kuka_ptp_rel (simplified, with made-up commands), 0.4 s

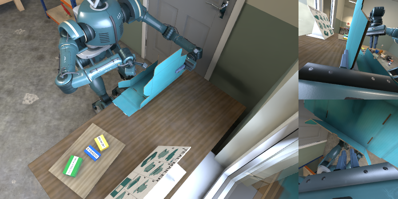R joints 89 40 -77 113 108 -83 33, 374 -58 103, -13 37 -92, 63 -68 -37, 12. L joints 47 35 -34 73 134 -74 -77, 541 123 112, 1 -100 -1, -100 -1 1, 3. Torso joints 256. Base. Camera 966 -598 986, -37 43 -82, 71 70 5

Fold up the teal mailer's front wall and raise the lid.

R: PTP_REL {A1 -3.17, A2 9.98, A3 1.99, A4 5.94, A5 1.62, A6 5.81, A7 10.19}
R: GRIP(8.4)
L: GRIP(0.0)
